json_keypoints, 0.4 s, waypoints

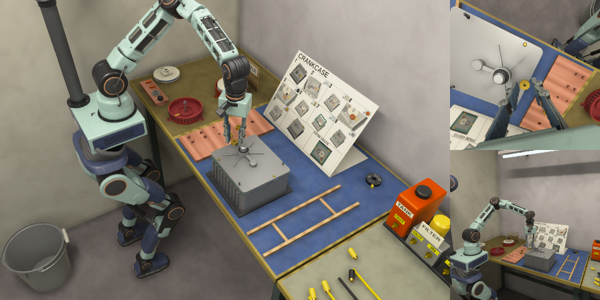R 311 -395 138, 0 0 -100, -63 78 0, 33. Base. Camera -249 -1235 1061, 38 61 -70, 85 -53 0
{"arm": {"points": [311.7, -394.5, 258.3, 327.8, -415.5, 138.3, 294.8, -374.4, 138.2]}, "base": [0.0, 0.0, 0.000]}

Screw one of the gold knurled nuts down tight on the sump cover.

{"arm": {"points": [311.1, -393.5, 257.8, 337.4, -395.5, 137.8, 284.8, -393.0, 137.8]}, "base": [-0.1, -0.2, 0.000]}
